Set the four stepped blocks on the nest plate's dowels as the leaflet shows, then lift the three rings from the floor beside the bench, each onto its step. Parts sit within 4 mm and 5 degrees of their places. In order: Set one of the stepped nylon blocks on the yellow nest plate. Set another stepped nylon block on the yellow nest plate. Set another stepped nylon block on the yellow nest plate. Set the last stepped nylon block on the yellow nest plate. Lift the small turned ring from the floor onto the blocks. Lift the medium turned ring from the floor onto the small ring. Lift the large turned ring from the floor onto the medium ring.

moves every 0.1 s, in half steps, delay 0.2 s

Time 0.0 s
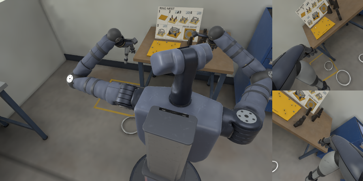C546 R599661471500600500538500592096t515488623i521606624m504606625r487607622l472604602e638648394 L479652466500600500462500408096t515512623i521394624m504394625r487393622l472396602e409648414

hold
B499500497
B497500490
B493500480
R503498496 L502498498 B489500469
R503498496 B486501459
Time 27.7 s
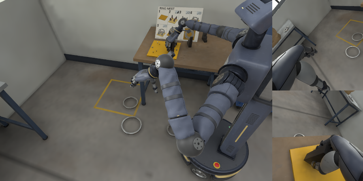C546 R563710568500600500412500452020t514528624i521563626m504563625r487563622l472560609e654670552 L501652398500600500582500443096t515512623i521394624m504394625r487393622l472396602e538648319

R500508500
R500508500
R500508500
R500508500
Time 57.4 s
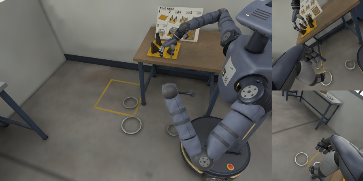C546 R544685506493598480401490487050t515514624i521580625m504580625r488580622l473582609e644639554 L537687409503599513482514403038t515480624i521426625m504427625r488425622l473424609e557685320

R502496448504462503500
R502496448504464503500
R502496446504464503500
R502496446505464505500
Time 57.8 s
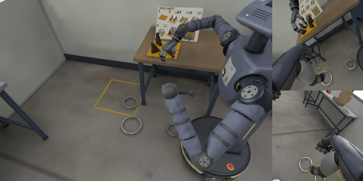C546 R544685496496598482408489463050t515514624i521580625m504580625r488580622l473582609e637649554 L537687409503599513482513403038t515480624i521426625m504427625r488425622l473424609e557685320

R502496446503464505500
R502496446503464505500
R502496446503462505500
R502496446503462505500
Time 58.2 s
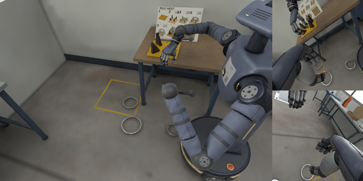C546 R545684483497599484424488436050t515514624i521580625m504580625r488580622l473582609e626660553 L537687409503599513482513403038t515480624i521426625m504427625r488425622l473424609e557685320

R502496446501464504500
R502496446501464504500
R504496446501464504500
R504496448501464506500e447514476
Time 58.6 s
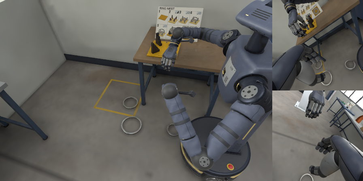C546 R545683473498599486443487419050t515514624i521580625m504580625r488580622l473582609e614668548 L537687409503599513482513403038t515480624i521426625m504427625r488425622l473424609e557685320

R504500448501464506500
R501506452501466506500
R502510458499472504500
R502518472500482502500
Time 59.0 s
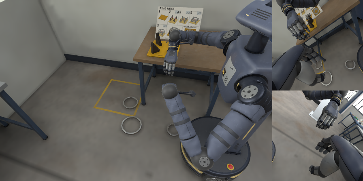C546 R546683460497599487471487405050t515514624i521580625m504580625r488580622l473582609e601672543 L537687409502599513482513403038t515480624i521426625m504427625r488425622l473424609e557685320

R502524486500490502500
R501518496
hold
hold
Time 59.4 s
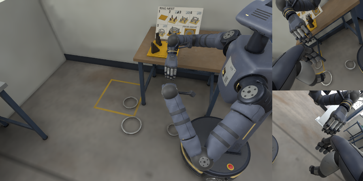C546 R546687454497599486483486402050t515514624i521580625m504580625r488580622l473582609e596675538 L537687409503599513482514403038t515480624i521426625m504427625r488425622l473424609e557685320

R500500500
hold
B498500507
B494500519
B490500533
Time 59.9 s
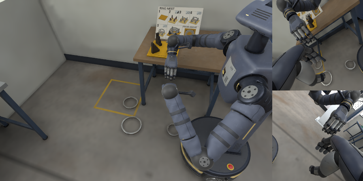C546 R546687454497599486483486402050t515514624i521580625m504580625r488580622l473582609e596676538 L537687408503599513482514402038t515480624i521426625m504427625r488425622l473424609e557685320

R503498496 L503498496 B486499546
L503498496502498500500 B482499557
R501500496 B480499564
L502500498 B478499569
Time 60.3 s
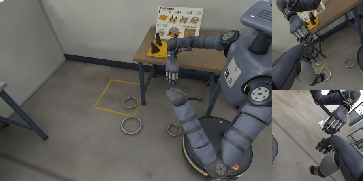C546 R547687443499599486494486401050t515514624i521580625m504580625r488580622l473582609e589676533 L543687396501599513494514401038t515480624i521426625m504427625r488425622l473424609e569685312

B477498573
B477498575
B477498572
B478499567
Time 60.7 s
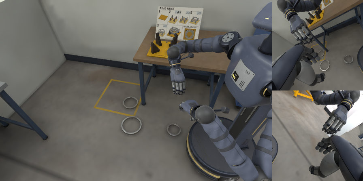C546 R552687424501599486512486402050t515514624i521580625m504580625r488580622l473582609e575676519 L557687378498599514513514402038t515480624i521426625m504427625r488425622l473424609e602685298

B481499560
B484499552
B487499542
B491500529
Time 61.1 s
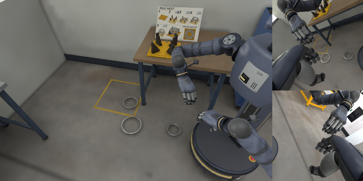C546 R562687403504599487534486407050t515514624i521580625m504580625r488580622l473582609e564676503 L578687359495599513534514407038t515480624i521426625m504427625r488425622l473424609e636685292

R500500502 L498500502 B495500515
R497500504 L495500503 B501500504
B510500498
B520500496
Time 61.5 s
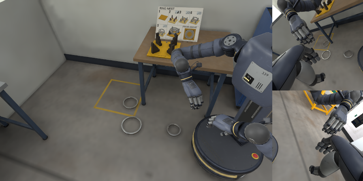C546 R567687397505599487541486410050t515514624i521580625m504580625r488580622l473582609e560676495 L585687354494599513541514410038t515480624i521426625m504427625r488425622l473424609e652685292

B530500494
B540499493
B548499491
B555499491
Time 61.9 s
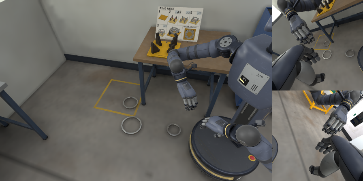C546 R557687395505599487540486409050t515514624i521580625m504580625r488580622l473582609e554676493 L575686352494599513540514409038t515480624i521426625m504427625r488425622l473424609e643685289

B560499490
B564499489
B567499488
L500500500 B567499487
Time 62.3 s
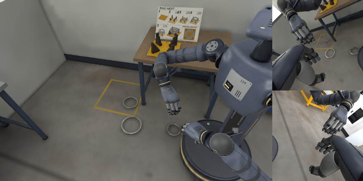C546 R537687390505599487537486408050t515514624i521580625m504580625r488580622l473582609e535676487 L554687346495599513537514408038t515480624i521426625m504427625r488425622l473424609e617685281

B566499487
B563499488
B559499489
B553500491
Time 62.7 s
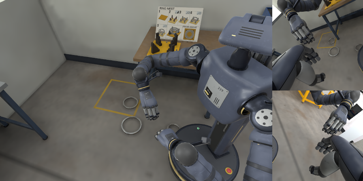C546 R509687383504599487533486407050t515514624i521580625m504580625r488580622l473582609e511676481 L524687339495599513534514407038t515480624i521426625m504427625r488425622l473424609e585685271

B546500492
B537500492
B527500494
B517500497
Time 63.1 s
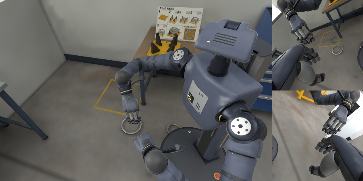C546 R486687379504599487531486406050t515514624i521580625m504580625r488580622l473582609e491676476 L500687334496599514531514406038t515480624i521426625m504427625r488425622l473424609e559685265

hold
B501500496
B499500490
B499500484
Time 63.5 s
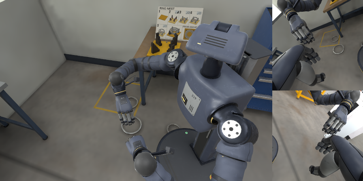C546 R478687377504599487530486406050t515514624i521580625m504580625r488580622l473582609e484676475 L491687333496599514530514406038t515480624i521426625m504427625r488425622l473424609e550685262

B500500478
R500500502 L500500502500502500500 B500500472
B500500467
B500500462
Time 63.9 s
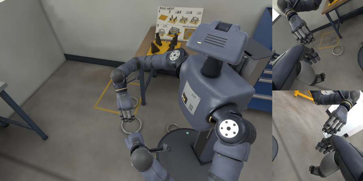C546 R478687383503599486525486404050t515514624i521580625m504580625r488580622l473582609e488676479 L489687337496599514525514404038t515480624i521426625m504427625r488425622l473424609e545685264

B500500457
B500500452
R500500502 B500500447
L500500502 B500500442
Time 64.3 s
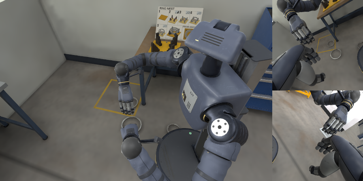C546 R479687393502599486515486402050t515514624i521580625m504580625r488580622l473582609e500676489 L485687347498599514514514402038t515480624i521426625m504427625r488425622l473424609e532685269

B500500438
B500500434
B500500430
B500500427
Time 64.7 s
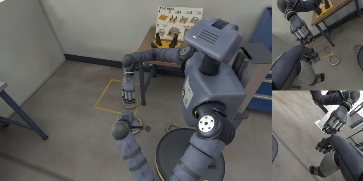C546 R482687413499599486495486401050t515514624i521580625m504580625r488580622l473582609e519676501 L479687367501599514495514401038t515480624i521426625m504427625r488425622l473424609e512686279

B500500424
R502500500 B500500421
B500500419
B500500418
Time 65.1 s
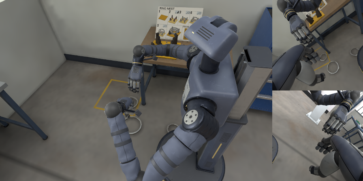C546 R490687432496599487476486404050t515514624i521580625m504580625r488580622l473582609e546676512 L478687387504599514475514404038t515480624i521426625m504427625r488425622l473424609e491686297

B500500416
B500500415
B499500415
B499500415
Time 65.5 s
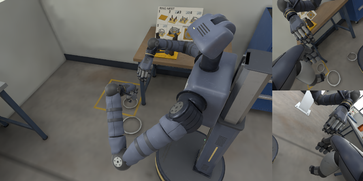C546 R507687455493599488450486415050t515514624i521580625m504580625r488580622l473582609e579676517 L482687416507599512449514415038t515480624i521426625m504427625r488425622l473424609e472685322

B500500415
B500500416
B500500417
B500500418
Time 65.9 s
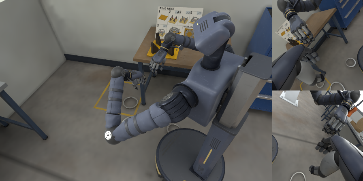C546 R528687472490599490430486430050t515514624i521580625m504580625r488580622l473582609e613676512 L494687440510599510429514431038t515480624i521426625m504427625r488425622l473424609e459685352

B500500421
B500500424
B500500427
B500500430
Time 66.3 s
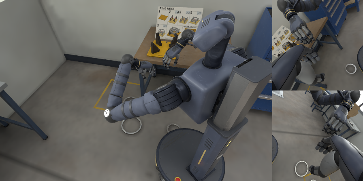C546 R550687482488599493415486449050t515514624i521580625m504580625r488580622l473582609e644676501 L510687459512599507415514450038t515480624i521426625m504427625r488425622l473424609e455685383

B500500433
B500500437
B500500442
B500500447
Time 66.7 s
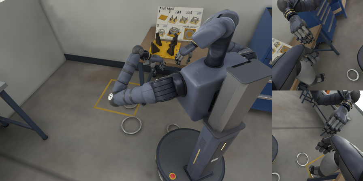C546 R569687486487599496407486466050t515514624i521580625m504580625r488580622l473582609e667676484 L525687471513599505407514467038t515480624i521426625m504427625r488425622l473424609e457685410

B500500451
B500500456
B500500462
R498500500 L498500500 B500500468
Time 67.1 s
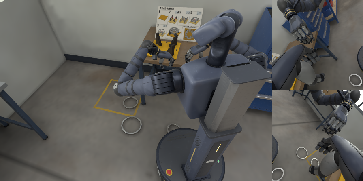C546 R586687487486599498403486482050t515514624i521580625m504580625r488580622l473582609e682676469 L540687479514599502403514483038t515480624i521426625m504427625r488425622l473424609e463685430

B500500473
B500500479
B500500485
R498498500 L498500500 B500500491
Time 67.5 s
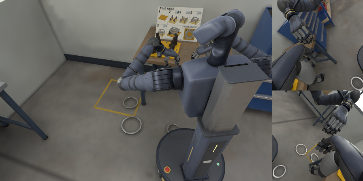C546 R597687485486599499401486493050t515514624i521580625m504580625r488580622l473582609e690676458 L551687483514599501401514493038t515480624i521426625m504427625r488425622l473424609e468685441

hold
hold
hold
R500502500 L500502500
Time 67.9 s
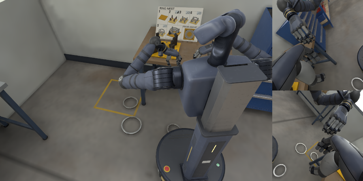C546 R599687485486599500401486495050t515514624i521580625m504580625r488580622l473582609e692676455 L553687484514599501401514496038t515480624i521426625m504427625r488425622l473424609e470685445

R500506500e500506500 L500506500e500506500
R500514500e500514500 L500514500e500514500
R500520500e500522500 L500520500e500522502
R500526500e500528500 L500526500e500528502
R500532500e500532500 L500532500e500532502
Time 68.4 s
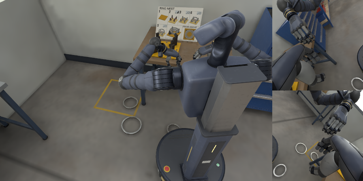C546 R599689485486599500401486495050t515514624i521580625m504580625r488580622l473582609e692677455 L552688484514599501401514496038t515480624i521426625m504427625r488425622l473424609e470687445

R500538500e500538500 L500538500e500538500
R502544500e500542498 L500544500e500542500
R502550500e503546496 L502550500e500546498
R500552500e501546496 L502552500e501548496
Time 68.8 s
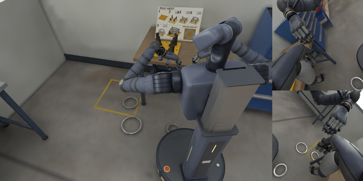C546 R599696485486599500401486495050t515514624i521580625m504580625r488580622l473582609e692684455 L552696484514599501401514496038t515480624i521426625m504427625r488425622l473424609e470694445

R500548498e501544496 L500548500e501544496
R500538498e500540500 L500538500e500540500
R500538500e500540500 L500538500e500540500
R500538500e500538500 L500538500e500540500
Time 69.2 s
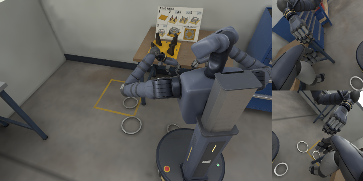C546 R599707485486599500401486495050t515514624i521580625m504580625r488580622l473582609e692694454 L553707484514599500401514496038t515480624i521426625m504427625r488425622l473424609e470704444

R500540500e500538500 L500540500e500538500
R500538500e500538500 L500538500e500538502
R500540500e500540500 L500540500e500540500
R500538500e500540500 L500538500e500540500
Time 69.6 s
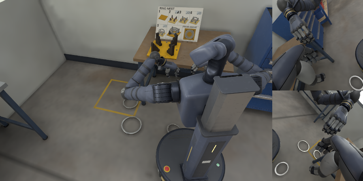C546 R599715485486599500401486495050t515514624i521580625m504580625r488580622l473582609e692703454 L553715484514599501401514496038t515480624i521426625m504427625r488425622l473424609e470713444

R500538500e500540500 L500538500e500540500
R500538500e500540500 L500538498e500538502
R500542500e500542500 L500542498e500540500
R500542500e500542500 L500540500e500542500
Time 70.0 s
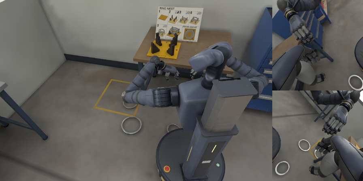C546 R599724485486599500401486495050t515514624i521580625m504580625r488580622l473582609e692712454 L553724484514599501401514496038t515480624i521426625m504427625r488425622l473424609e470721444

R500540500e500540500 L500540500e500540500
R500538500e500538500 L500538500e500540500
R500538498e500538500 L500538500e500540500
R500538498e500540500 L500540500e500540500
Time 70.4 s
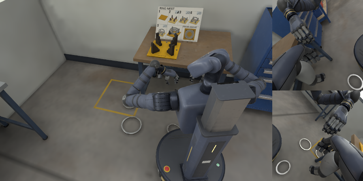C546 R599733485486599500401486495050t515514624i521580625m504580625r488580622l473582609e692721454 L553733484514599501401514496038t515480624i521426625m504427625r488425622l473424609e470730444

R500538500e500540500 L500540500e500540502
R498542500e500542500 L500542500e500540500
R500542500e500540500 L500540500e500540500
R500540500e500540500 L500538500e500540500
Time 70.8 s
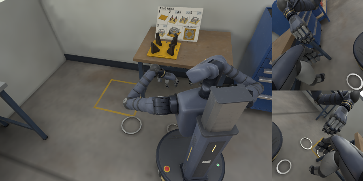C546 R599742485486599500401486495050t515514624i521580625m504580625r488580622l473582609e692729454 L553741484514599501401514496038t515480624i521426625m504427625r488425622l473424609e470739444

R500538500e500540500 L500538500e500540502
R500540500e500542500 L500540500e500540500
R500538500e500540500 L500540500e500540500
R500540500e500538500 L500540500e500540500
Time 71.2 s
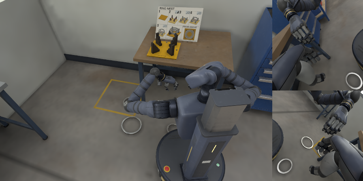C546 R599751485486599500401486495050t515514624i521580625m504580625r488580622l473582609e692738454 L553750484514599501401514496038t515480624i521426625m504427625r488425622l473424609e470748444

R500540500e500540500 L500540500e500540500
R500540500e500540500 L500540500e500540500
R500540500e500540500 L500540500e500540500
R500538500e500540500 L500538500e500540500
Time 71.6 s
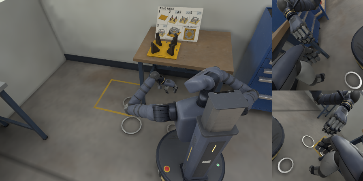C546 R599758485486599500401486495050t515514624i521580625m504580625r488580622l473582609e692747454 L553758484514599501401514496038t515480624i521426625m504427625r488425622l473424609e470757444

R500538500e500540500 L500540500e500540500
R500540500e500540500 L500540500e500540500
R500538500e500540500 L500538500e500540500
R500538500e500538500 L500536500e500538500
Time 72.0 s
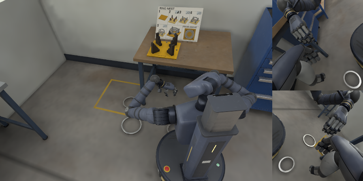C546 R599768485486599500401486495050t515514624i521580625m504580625r488580622l473582609e692756454 L553768484514599501401514496038t515480624i521426625m504427625r488425622l473424609e470765444

R500536498e500536500 L500536498e500536500
R500538500e502536500 L500538500e500538500
R500536500e500538502 L500536500e500538502
R500530500e499538504 L500530500e501536506
